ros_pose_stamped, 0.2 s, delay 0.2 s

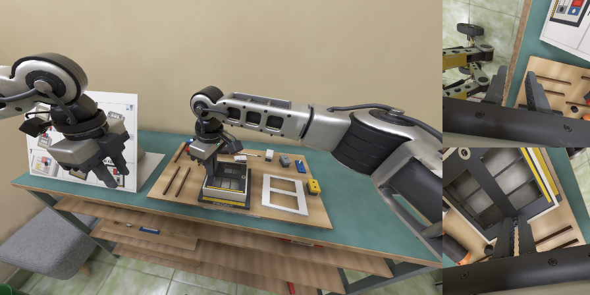R 430 97 874, 0 1 -100, -93 36 0, 8. L 311 288 942, 0 1 -100, 100 -1 0, 28. Base. Camera 125 15 1202, 78 13 -61, 17 -99 0
right_pose: {position: {x: 0.4301, y: 0.0966, z: 0.8740}, orientation: {x: -0.567, y: 0.824, z: 0.004, w: 0.004}}
right_gripper: {position: 0.0078}
left_pose: {position: {x: 0.3107, y: 0.2877, z: 0.9424}, orientation: {x: -0.711, y: -0.703, z: -0.002, w: 0.002}}
left_gripper: {position: 0.0279}
base: {forward: 0.0000, left: 0.0000, turn_left: 0.000}

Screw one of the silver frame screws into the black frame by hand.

right_pose: {position: {x: 0.4294, y: 0.0953, z: 0.8741}, orientation: {x: -0.118, y: 0.993, z: 0.005, w: 0.001}}
right_gripper: {position: 0.0000}
left_pose: {position: {x: 0.3108, y: 0.2875, z: 0.9425}, orientation: {x: -0.711, y: -0.703, z: -0.002, w: 0.002}}
base: {forward: -0.0002, left: 0.0000, turn_left: 0.000}
